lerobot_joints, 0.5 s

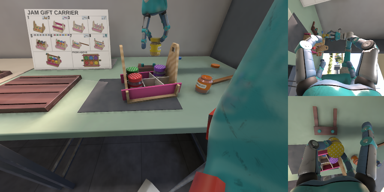R joints 83 91 -79 120 -89 90 45, 387 -423 135, 0 -24 -97, -100 -3 1, 37, tips 0 -24 123, 80 0 120, 0 26 123, -77 0 121. L joints 30 24 -27 124 77 -44 -160, 389 -19 215, 18 -98 -1, 70 12 70, 91, tips 0 53 123, 52 0 123, 0 -52 123, -53 0 123. Torso joints 397. Base. Head -49 38. Camera 135 -65 185, 52 -60 -61, -75 -66 0
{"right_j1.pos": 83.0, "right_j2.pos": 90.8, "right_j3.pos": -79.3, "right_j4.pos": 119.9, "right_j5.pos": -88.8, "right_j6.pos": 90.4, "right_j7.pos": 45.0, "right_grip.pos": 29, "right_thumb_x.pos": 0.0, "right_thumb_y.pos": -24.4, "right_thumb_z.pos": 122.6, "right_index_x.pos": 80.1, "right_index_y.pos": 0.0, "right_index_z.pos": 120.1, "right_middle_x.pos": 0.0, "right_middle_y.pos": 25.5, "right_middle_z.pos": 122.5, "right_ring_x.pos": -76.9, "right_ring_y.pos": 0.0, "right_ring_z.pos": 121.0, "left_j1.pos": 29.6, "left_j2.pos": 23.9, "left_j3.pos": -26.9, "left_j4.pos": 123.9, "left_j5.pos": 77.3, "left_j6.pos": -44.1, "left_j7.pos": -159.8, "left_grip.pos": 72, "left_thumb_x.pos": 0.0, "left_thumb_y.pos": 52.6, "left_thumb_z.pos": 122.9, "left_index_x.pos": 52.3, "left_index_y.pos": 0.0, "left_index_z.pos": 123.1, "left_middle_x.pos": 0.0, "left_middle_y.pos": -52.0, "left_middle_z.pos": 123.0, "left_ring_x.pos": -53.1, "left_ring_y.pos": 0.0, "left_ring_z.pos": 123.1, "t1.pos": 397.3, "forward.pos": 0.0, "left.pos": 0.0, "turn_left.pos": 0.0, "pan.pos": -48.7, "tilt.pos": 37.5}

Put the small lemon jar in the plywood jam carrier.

{"right_j1.pos": 86.8, "right_j2.pos": 85.8, "right_j3.pos": -77.8, "right_j4.pos": 133.2, "right_j5.pos": -74.0, "right_j6.pos": 94.1, "right_j7.pos": 110.4, "right_grip.pos": 17, "right_thumb_x.pos": 0.0, "right_thumb_y.pos": -10.7, "right_thumb_z.pos": 116.7, "right_index_x.pos": 79.5, "right_index_y.pos": 0.0, "right_index_z.pos": 120.4, "right_middle_x.pos": 0.0, "right_middle_y.pos": 5.2, "right_middle_z.pos": 113.4, "right_ring_x.pos": -74.8, "right_ring_y.pos": 0.0, "right_ring_z.pos": 121.8, "left_j1.pos": 29.7, "left_j2.pos": 23.9, "left_j3.pos": -26.9, "left_j4.pos": 123.9, "left_j5.pos": 77.3, "left_j6.pos": -44.1, "left_j7.pos": -159.7, "left_grip.pos": 72, "left_thumb_x.pos": 0.0, "left_thumb_y.pos": 53.5, "left_thumb_z.pos": 123.0, "left_index_x.pos": 52.0, "left_index_y.pos": 0.0, "left_index_z.pos": 122.9, "left_middle_x.pos": 0.0, "left_middle_y.pos": -52.4, "left_middle_z.pos": 122.9, "left_ring_x.pos": -53.2, "left_ring_y.pos": 0.0, "left_ring_z.pos": 123.1, "t1.pos": 396.4, "forward.pos": 0.0, "left.pos": 0.0, "turn_left.pos": 0.0, "pan.pos": -48.7, "tilt.pos": 37.5}
